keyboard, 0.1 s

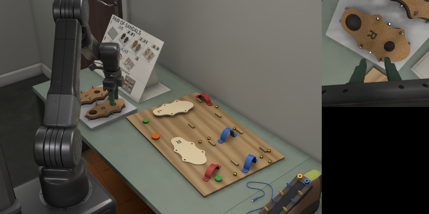R -207 987 1542, -1 100 0, 23 0 97, 38. Base. Camera 1071, 0 55 83, 100 1 0

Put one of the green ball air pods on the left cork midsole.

> d25 s12
